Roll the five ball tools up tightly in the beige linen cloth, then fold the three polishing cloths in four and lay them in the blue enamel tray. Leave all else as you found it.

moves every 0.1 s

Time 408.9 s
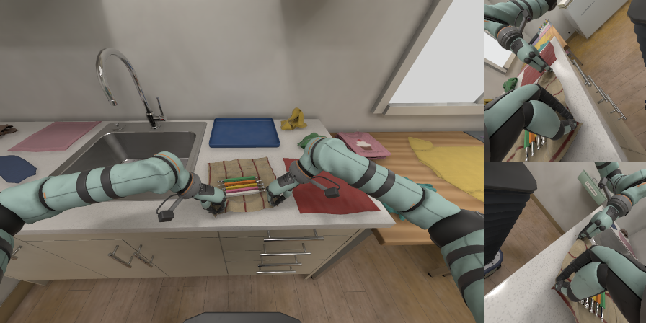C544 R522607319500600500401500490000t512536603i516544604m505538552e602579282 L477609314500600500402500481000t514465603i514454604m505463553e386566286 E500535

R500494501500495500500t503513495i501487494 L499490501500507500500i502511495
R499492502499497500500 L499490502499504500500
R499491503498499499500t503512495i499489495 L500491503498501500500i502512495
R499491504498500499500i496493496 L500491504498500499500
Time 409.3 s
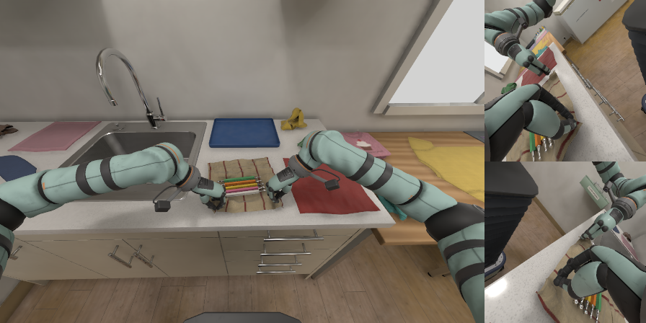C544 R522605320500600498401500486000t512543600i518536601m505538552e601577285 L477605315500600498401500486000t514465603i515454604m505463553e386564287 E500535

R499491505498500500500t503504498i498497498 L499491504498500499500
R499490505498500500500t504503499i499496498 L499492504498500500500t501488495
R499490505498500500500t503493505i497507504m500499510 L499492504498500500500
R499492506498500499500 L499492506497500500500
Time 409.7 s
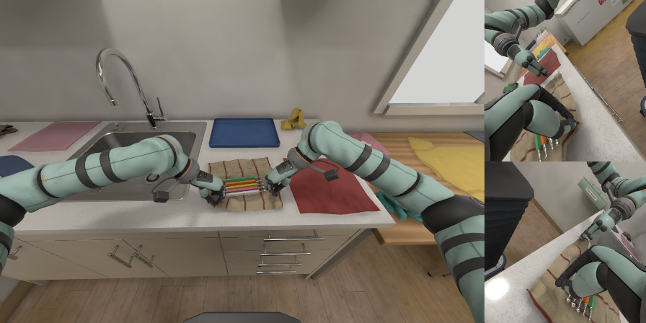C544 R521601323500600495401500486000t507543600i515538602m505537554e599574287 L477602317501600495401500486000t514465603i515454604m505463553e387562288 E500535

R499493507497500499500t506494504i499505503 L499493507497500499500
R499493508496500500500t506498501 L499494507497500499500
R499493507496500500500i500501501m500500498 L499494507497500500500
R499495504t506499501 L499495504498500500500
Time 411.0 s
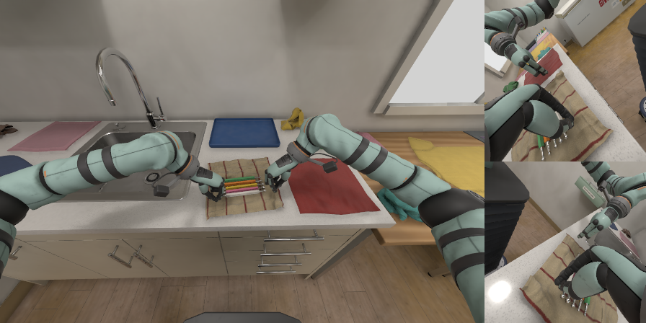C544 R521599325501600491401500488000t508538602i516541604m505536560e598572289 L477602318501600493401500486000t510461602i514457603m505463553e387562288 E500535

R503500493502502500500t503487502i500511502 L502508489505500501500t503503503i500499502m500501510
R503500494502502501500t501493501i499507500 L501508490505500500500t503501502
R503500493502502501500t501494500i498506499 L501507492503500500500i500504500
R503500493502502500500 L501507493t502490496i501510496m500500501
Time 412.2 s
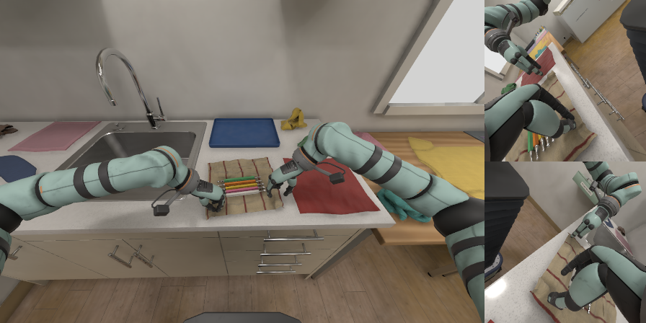C544 R523600322500600496400500493020t512517604i513563606m505536562e602573285 L477606314500600500401500486000t512466604i515453606m505464558e385564286 E500535

R500498499 L498490496t500522500i498480500m500500505
L498490497m500500502
L498490497m500500501
L499492497
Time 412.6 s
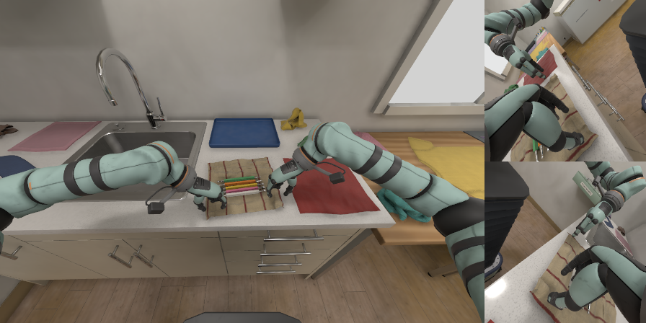C544 R523600322500600496400500493020t512517604i513563606m505536562e602573285 L476602313500600500401500486026t512487604i513434606m505464562e384561286 E500535

Lt500501500
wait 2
Lt501499500i500501499
Lt501500501i500499500m500500501
Lt500505502i501493501m499499512
Lt500514501i503485501m499487530
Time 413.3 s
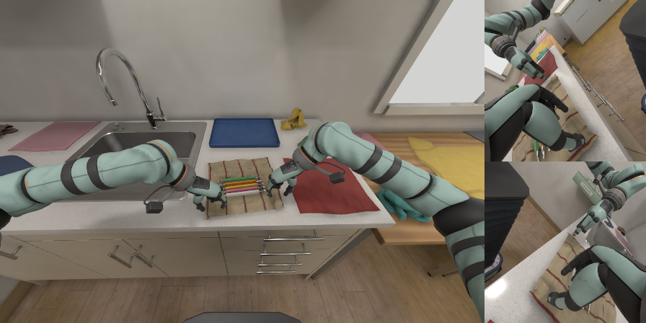C544 R523600322500600496400500493020t512517604i513563606m505536562e602573285 L476601312500600500401500486029t513489605i513431606m505464566e384561286 E500535

Lt500519499i505481499m498462539
Lt500517498i502487498m499455529
Li502492498m499462513
Lm500478502
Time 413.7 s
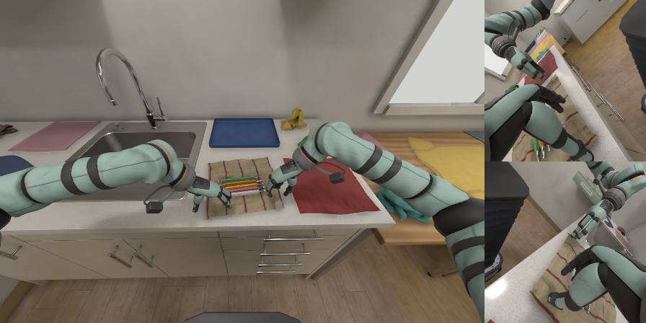C544 R523600322500600496400500493020t512517604i513563606m505536562e602573285 L476601312500600500401500486076t512508604i516413605m503426605e384561286 E500535

hold
hold
Rt500498500i500501500m500500501
Rt500492502i500509501m499501512
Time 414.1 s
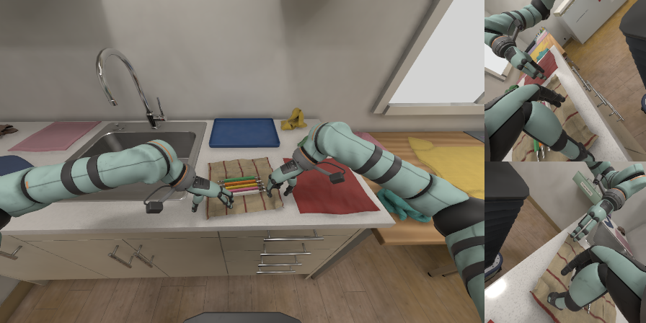C544 R523600322500600496400500493021t512516604i513563606m505536563e602573285 L476601312500600500401500486081t512511603i517411604m503411606e384561286 E500535

Rt500483501i502516500m498513530
Rt500478499i504522499m498540539
Rt500481497m499549529
Ri503510498m500533513
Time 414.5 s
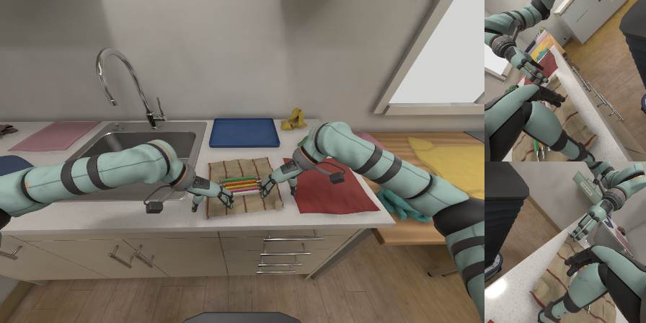C544 R523600322500600496400500493070t512495604i516586605m503570604e602573285 L476601312500600500401500486081t512511603i517411604m503411606e384561286 E500535

Rm500518501
Rm500509499
hold
hold
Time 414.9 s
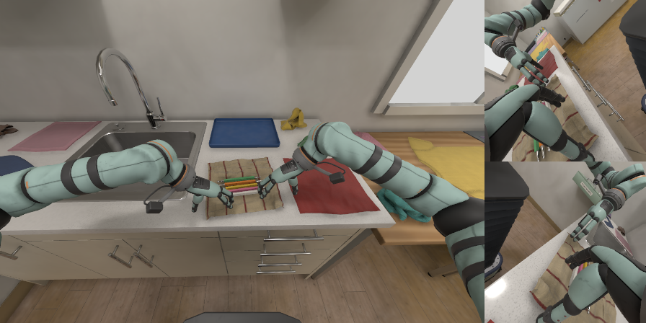C544 R523600322500600496400500493080t512490603i518589604m503589605e602573285 L476601312500600500401500486081t512511603i517411604m503411606e384561286 E500535

hold
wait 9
R500500497501501500500t500504502i500497501m500496500 L500499499500499500500t500496501i500503501m500503499
R500501496t501510502m500498500 L500500499500498500500t500491502m500501500
R501501496501501500500t501521503i500491503m500495501 L500500499500497500500t501481503i500509502m500504500
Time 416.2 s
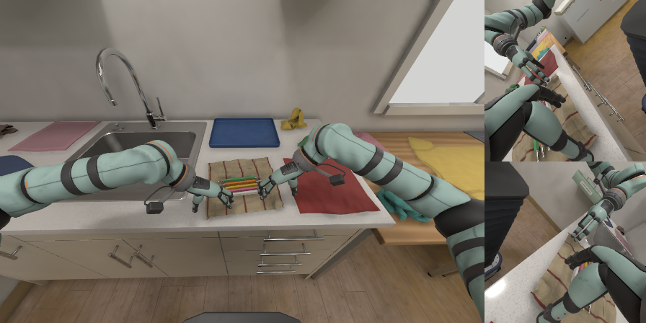C544 R523600321500600497400500494080t512493604i518587605m503587605e603573284 L476602312500600500401500484081t512507604i517413605m503413605e384561286 E500535

R501501497500502500500t500506500i500495500m500495500 L499500499t500494500i500505500m500504500
R501501497500502500500t500501499i500492500m500491500 L499500499500498500500t500498500i500504500m500509500
R500501496501501500500t500499499i500492499m500494500 L500500499500497500500t500500499i500504499m500511500
R500501496501501500500t500503500i500492500m500495500 L500501499500497500500i500509500m500511500
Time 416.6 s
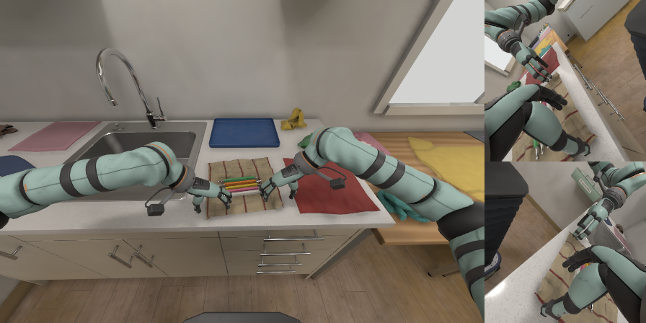C544 R523601320500600498400500496063t513502605i518576606m503579605e604574283 L476602312500600500402500481065t513499605i517421606m503421605e384561285 E500535

R501501497501502500500t500505500i500496500m500493500 L500501499500497500500t500496500i500505500m500506500
R501502497t500505500i500496500m500489500 L500500499t500491500i500504500m500505500
R500502496500501500500t500506500i500494500m500489500 L500500499501498500500t500494500i500506500m500505500
R500501496501501500500t500509500i500491500m500495500 L500500499501497500500t500491500i501511500m500505500
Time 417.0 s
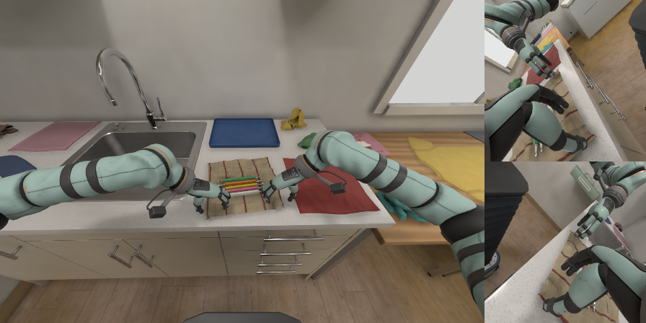C544 R524603319500600499400500498049t513508605i518570606m503569605e605575282 L476603313500600500403500477050t513491605i517428606m504430605e383561285 E500535

R500501496501502500500t500506500i500495500m500495500 L500500499500497500500t500491500i501511500m500507500
R500501496t500509500i500494500m500495500 L500501499500498500500t500490500i500507500
R501501497501501500500t500504500i500494500m500495500 L500501499500498500500t500497500i500506500m500505500
R501503498t500504500m500495500 L500502499t500496500m500505500
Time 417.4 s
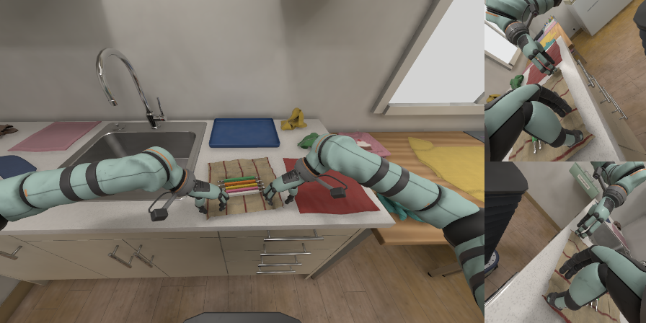C544 R524604318500600500400500500033t513517605i518562606m503563605e606576281 L476604313500600500404500473032t513482605i518439606m504437605e383562285 E500535

R500504498t500503499i500496499m500498499 L500503499t500497499i500503499m500501499
R500504499t500510498i500493498m500496499 L500504499t500490498i500506499m500503499
R500504499t500501500i500499500m500498500 L500505499t500498500i500501500m500501500
R500505499t500502500i500499500m500499500 L500505499t500502500i500498500m500502500
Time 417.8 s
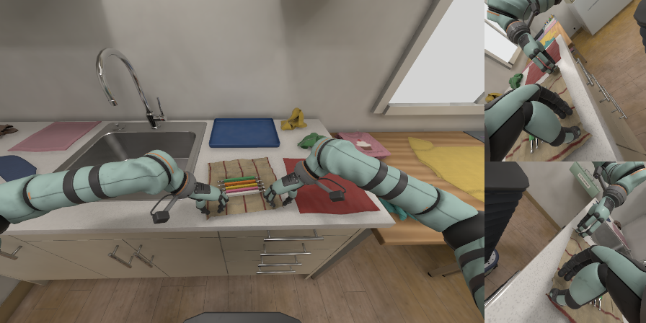C544 R524606318500600500400500501022t513523604i518555605m503559605e606577280 L476606313500600500404500473021t513476604i518445605m504440605e383563285 E500535

R500505499t500497501i500503501 L500504499
R500505499 L500505499i500498500m500501500
R500505499 L500506499
R500506499 L500506499
